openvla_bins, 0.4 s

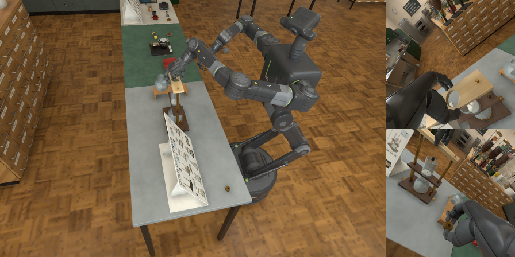R 78 -391 1469, -6 66 75, -98 12 -18, 18, tips 15 30 124, 24 63 125, 6 63 125, -10 43 56, -22 42 51. L -99 -272 1245, -6 65 75, 97 -13 19, 52, tips 15 -13 124, 24 -79 125, 6 -80 125, -10 -42 56, -22 -42 50. Base. Camera 1101, 6 -65 -76

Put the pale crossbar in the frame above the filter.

128 128 128 128 128 128 9 128 128 128 128 128 128 128 128 128 128 128 128 128 128 128 128 132 132 128 128 128 98 126 143 134 128 119 130 128 120 131 128 128 128 128 128 128 128 128 128
